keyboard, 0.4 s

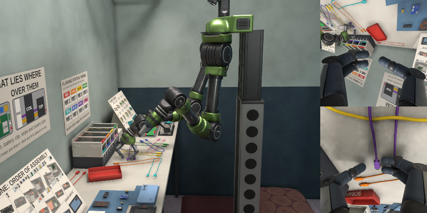R -216 729 1794, -9 97 -20, 100 9 -3, 31, tips 0 -25 130, 12 23 130, -12 23 131. L -92 443 1396, -51 68 52, -49 26 -83, 20, tips 0 19 129, 12 -17 130, -12 -17 130. Base. Camera 735, -1 23 97, 100 3 0

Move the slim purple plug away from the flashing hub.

R> d10 r3 x4 thumb 0 4 -2 index 0 -3 -1 middle 0 -2 -1
